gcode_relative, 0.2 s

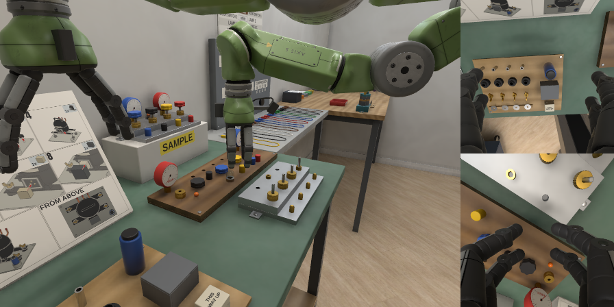R 491 -22 85, 0 -1 -100, -63 78 0, 34, tips 18 -25 147, 18 25 146, -18 25 147, -18 -25 147. L 529 324 213, 0 0 -100, 0 -100 0, 126, tips 18 74 147, 18 -74 147, -18 -74 147, -18 74 147. Base. Camera 156 473 323, 55 -76 -35, -81 -59 0

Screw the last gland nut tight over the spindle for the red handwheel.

T1 G91 G1 X15.0 Y22.6 Z3.2 A0.0 B-0.1 C23.0 S34.1
T2 G91 G1 X0.2 Y0.3 Z-0.2
